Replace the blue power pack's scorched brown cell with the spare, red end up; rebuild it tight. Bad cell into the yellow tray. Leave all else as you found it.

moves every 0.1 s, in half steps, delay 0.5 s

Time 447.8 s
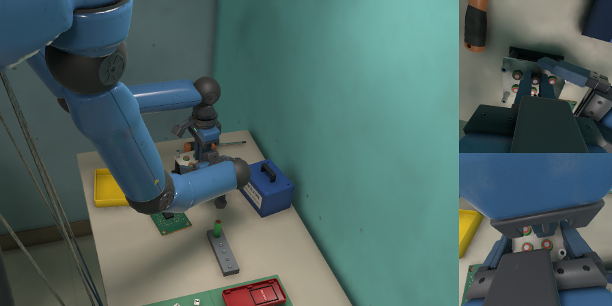C539 R500754546459555573587500549085e478688448 L503753549500600500549500413017e428685523

L501488502
L501490502
L501494502
hold
L502500501
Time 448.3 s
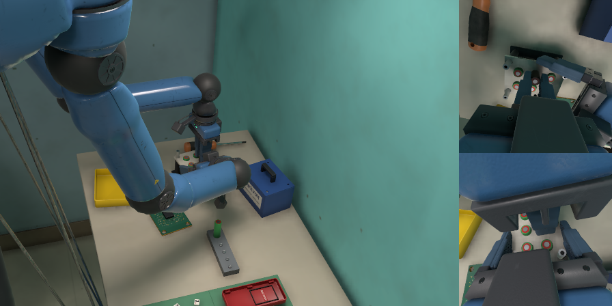C539 R500754546459555573587500549085e478688448 L503750549501600500549500413017e427685523

hold
hold
hold
hold
L501502502
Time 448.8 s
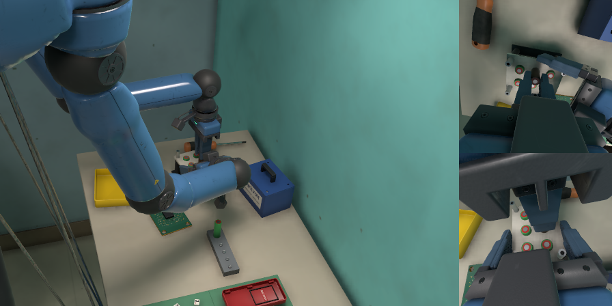C539 R500754546459555573587500549085e478688448 L503747549501600500549500413017e427686523

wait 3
R500506500 L503488503
R500502500498500499510 L503474503
L502450501
L500428500
L494418498
L486424496
L469448492
R500496500 L449478489
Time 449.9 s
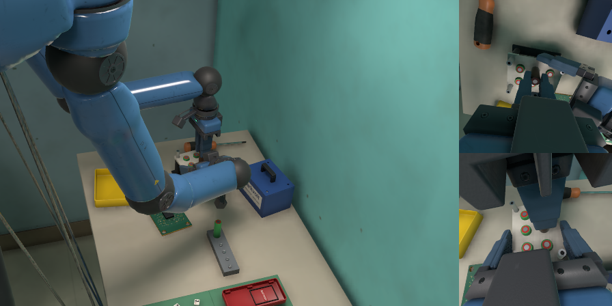C539 R500754546459555573587500549085e477688448 L503745549500600500549500413017e427686523

R503488495 L430510483
R506476487 L413532477
R511458474 L405538475
R518440465501500498460 L404538472
R520430464500498494460 L402534472
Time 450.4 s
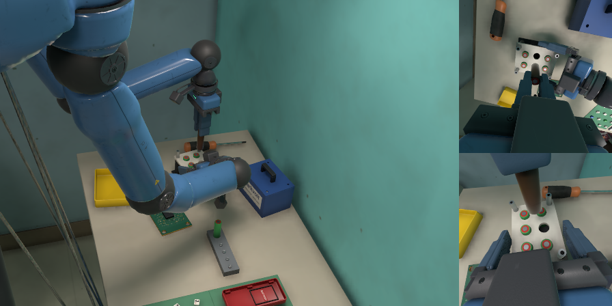C539 R500755546459555573587500549094e477688448 L500726548501600500549500413017e426686522

R520432462498492485460 L400532471
R528462448494478467500 L398530471
R535494431490466452460 L401528469
R537512425488456445471 L406530471
R535518422486452443500 L414536473
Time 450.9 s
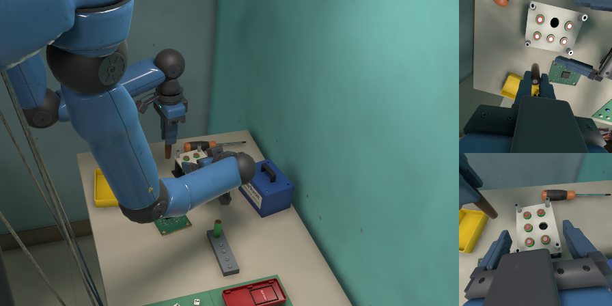C539 R503746541460556573587500549094e474690442 L477733542501600500549500413017e404693515

R528520425483448446500 L446542484
R523520428480446449500 L481546495
R518518432480442451500 L496544499
R513518435476440456500 L502538501
R506518439475438460500 L502526501
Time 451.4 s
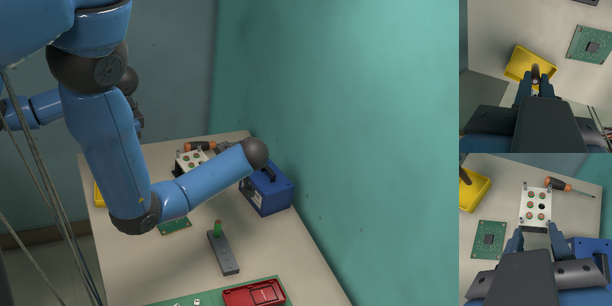C539 R511738526466573560569476568040e471692437 L450741534501600500549500413017e376692504

R501516442474438464500 L500514500
R494514447471438469500 L498506499
R490510454471444476500
R490508466477458484500
R493506480486472492500
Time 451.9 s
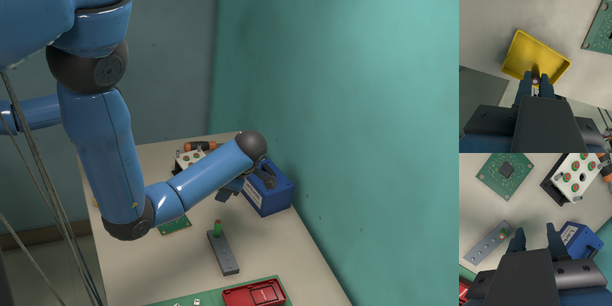C539 R517742506482593532512470595040e468692434 L443753531500600500549500413017e369690501

R496502491493486496500
hold
hold
hold
hold
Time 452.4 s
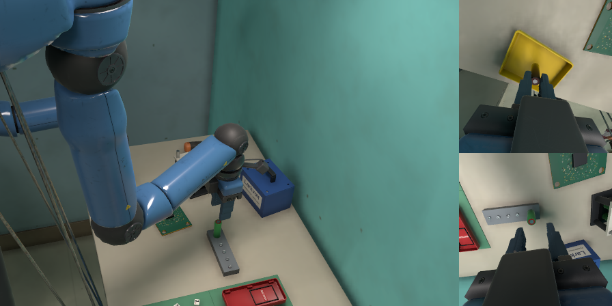C539 R516746493499600504457496590040e464693431 L443755531500600500549500413017e369690501

L500498500
L499498498
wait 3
L500498500500500500523
hold
hold
